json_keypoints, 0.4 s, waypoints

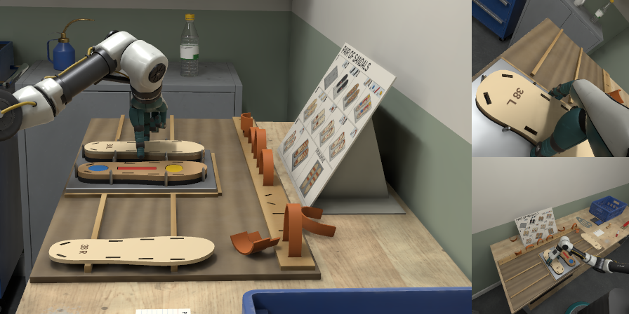R 529 -295 55, 0 -2 -100, 64 77 -2, 93, tips 15 -6 125, 24 101 126, 6 102 125, -10 41 60, -22 40 54. Base. Camera -475 -1600 525, 67 68 -29, 72 -70 3
{"arm": {"points": [529.0, -292.0, 174.8, 492.5, -338.2, 56.0, 564.6, -251.6, 53.6], "thumb": [14.7, -6.3, 124.6], "index": [24.0, 100.9, 125.8], "middle": [6.3, 101.8, 125.1], "ring": [-10.1, 41.1, 60.0], "little": [-21.8, 40.3, 53.6]}, "base": [0.0, 0.0, 0.000]}

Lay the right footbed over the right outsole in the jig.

{"arm": {"points": [529.2, -292.7, 180.0, 492.1, -339.6, 61.2, 565.4, -251.6, 58.8], "thumb": [15.5, -8.6, 123.3], "index": [24.0, 102.3, 124.8], "middle": [6.2, 102.0, 125.1], "ring": [-10.1, 40.1, 65.0], "little": [-21.4, 39.7, 57.4]}}
